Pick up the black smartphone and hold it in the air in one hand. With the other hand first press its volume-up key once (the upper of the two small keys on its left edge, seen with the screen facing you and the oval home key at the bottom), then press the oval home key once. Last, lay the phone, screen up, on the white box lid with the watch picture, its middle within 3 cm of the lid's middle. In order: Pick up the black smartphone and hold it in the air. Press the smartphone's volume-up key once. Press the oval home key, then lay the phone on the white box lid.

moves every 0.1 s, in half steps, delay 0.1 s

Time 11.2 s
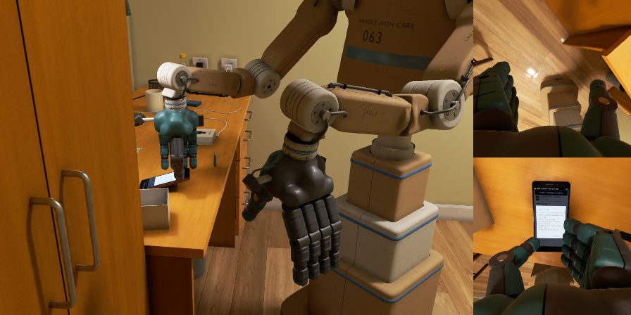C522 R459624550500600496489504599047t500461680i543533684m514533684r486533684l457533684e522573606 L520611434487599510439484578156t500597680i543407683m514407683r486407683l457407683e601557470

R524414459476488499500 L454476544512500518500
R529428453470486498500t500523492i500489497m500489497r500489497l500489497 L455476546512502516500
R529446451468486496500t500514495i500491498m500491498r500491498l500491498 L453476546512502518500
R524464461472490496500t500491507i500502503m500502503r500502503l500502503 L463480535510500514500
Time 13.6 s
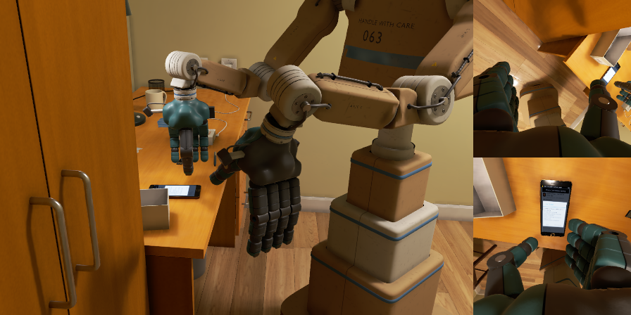C522 R468620540501600500496500600061t500456680i543542684m514542684r486542684l457542684e526574596 L505605447471593522444465575156t500597680i543407683m514407683r486407683l457407683e597555473

R504498501t500499500
hold
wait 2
R502504500e495502491 L504504501e490494497
R504520501e495518491 L504520501e490510497
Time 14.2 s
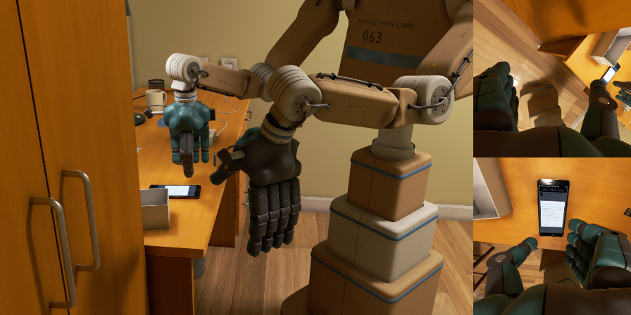C522 R468620540501600501497499600062t500455680i543543684m514543684r486543684l457543684e526575595 L505605447471593522444465575156t500597680i543407683m514407683r486407683l457407683e597556473

R504536501e495532491 L506538501e490526497
R502544500e497538492 L504546503e490532497
R502544500e495538491 L504544503500500500500e490532497
R504536501e495538491 L504534501e491530495
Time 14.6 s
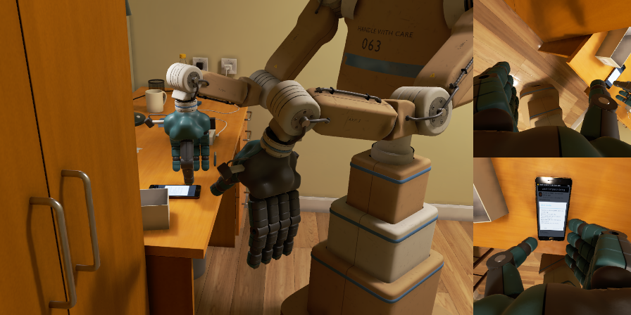C522 R468629540502600501497499600062t500455680i543543684m514543684r486543684l457543684e526584595 L505614447471593522444465575156t500597680i543407683m514407683r486407683l457407683e597565473

R504518501e491528491 L504518501e491522495
L504502501
hold
R502496500
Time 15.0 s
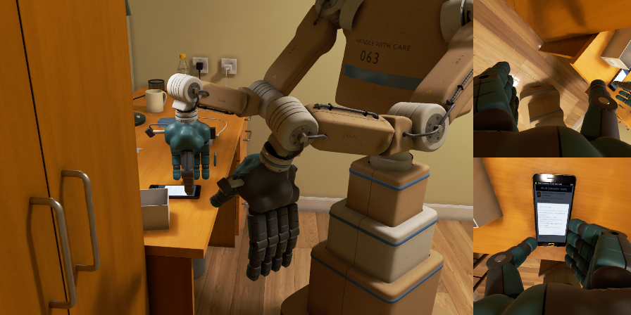C522 R468633540501600501497499600062t500455680i543543684m514543684r486543684l457543684e526588595 L505618447471593522444465575156t500597680i543407683m514407683r486407683l457407683e597569472

hold
hold
R502500500
R502502500
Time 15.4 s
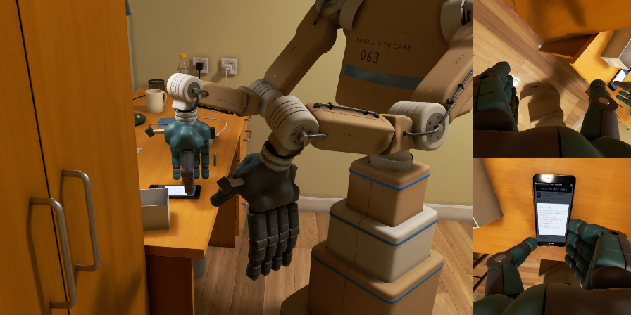C522 R468633540501600501497499600062t500455680i543543684m514543684r486543684l457543684e526588595 L505618447471593522444465575156t500597680i543407683m514407683r486407683l457407683e597569472

R502506500
R504506501
R504506501502502502500
R502506500
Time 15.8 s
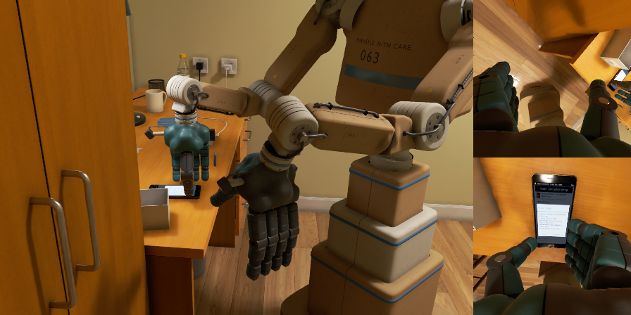C522 R468635540501600502497498600062t500455680i543543684m514543684r486543684l457543684e526589595 L505618447471593522444465575156t500597680i543407683m514407683r486407683l457407683e597569472

R502506498
R502506500
R502506500
R504506501
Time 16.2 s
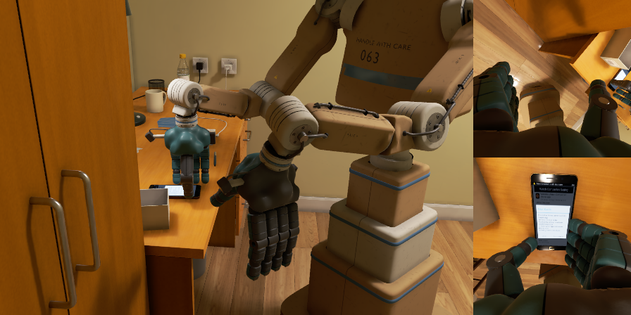C522 R468637540501600502498498600062t500455680i543543684m514543684r486543684l457543684e527589595 L505618447471593522444465575156t500597680i543407683m514407683r486407683l457407683e597569472

R504494501
Rt500499500
hold
hold
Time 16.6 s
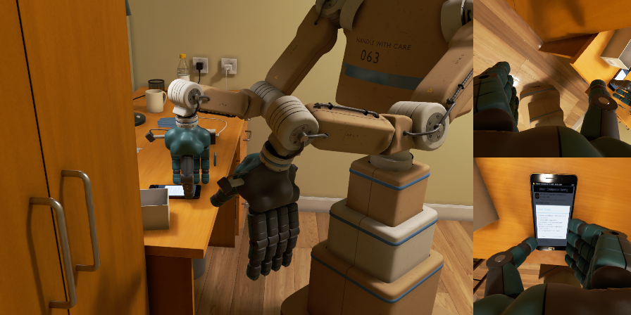C522 R468637540501600502498498600062t500455680i543543684m514543684r486543684l457543684e527589595 L505618447471593522444465575156t500597680i543407683m514407683r486407683l457407683e597569472

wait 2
R502498500t500503500i500497500m500497500r500497500l500497500
Rt500505500i500495500m500495500r500495500l500495500
R502500500i500495500m500495500r500495500l500495500
Rt500505500i500495500m500495500r500495500l500495500
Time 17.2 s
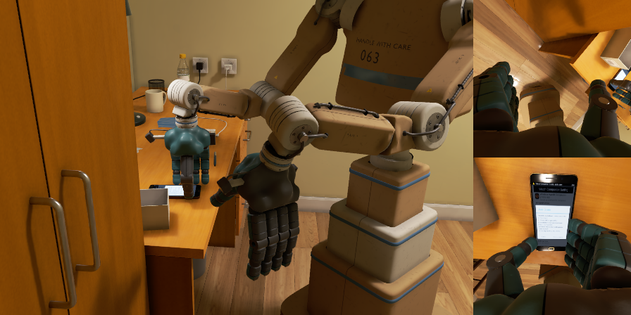C522 R468637540501600502498498600058t500456680i543540684m514540684r486540684l457540684e527589595 L505618447471593522444465575156t500597680i543407683m514407683r486407683l457407683e597569472

R504502501t500505500i500494500m500494500r500494500l500494500
Rt500505500
Rt500505500i500499500m500494500r500494500l500494500
R504500501t500505500m500494500r500494500l500494500
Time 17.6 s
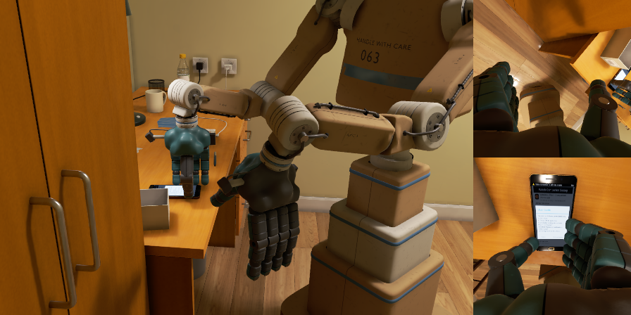C522 R468637540500600502498498600052t500459681i543536684m514536684r486536684l457536684e527589595 L505618447471593522444465575156t500597680i543407683m514407683r486407683l457407683e597569472

Rt500505500m500494500r500494500l500494500
Rt500505499m500493499r500493499l500493499
Rt500505500m500498499r500493499l500493499
Rt500501500i500502499r500498499l500493499
hold
R504500499
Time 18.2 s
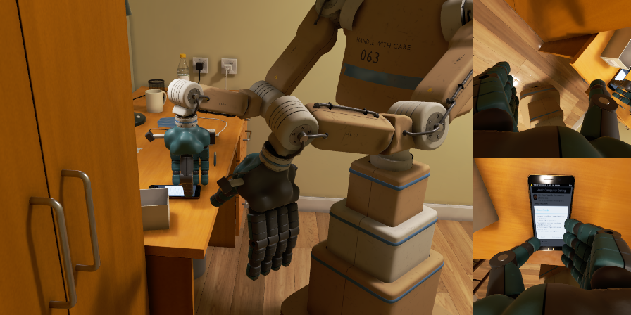C522 R468637540500600502498498600047t500461680i543534684m514534684r486534684l457534684e527589595 L505618447471593522444465575156t500597680i543407683m514407683r486407683l457407683e597569472

hold
Rl500494500
Ri500498500l500498500
Rt500511498i500494499m500494499r500494499l500494499
Rt500521494i500490497m500490497r500490497l500490497
Rt500528491i500487497m500487497r500487497l500487497
hold
R506500499
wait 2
R504496499498498500500 L499488508502500502500
R506490497 L492480515504500503500
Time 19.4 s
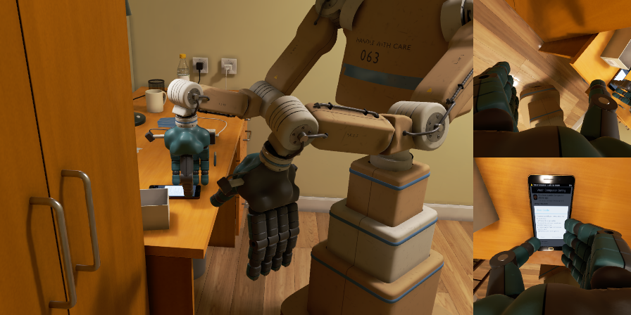C522 R468637540501600501498499600047t500462680i543534684m514534684r486534684l457534684e527589595 L505618448471593523444464575156t500597680i543407683m514407683r486407683l457407683e597569472

R505476495494498499500 L485472522505500505500
R505460493492496499500 L480468526507502505500
R506444489488494500500 L478466527507502505500
R508430483482492502500 L478466527507500505500
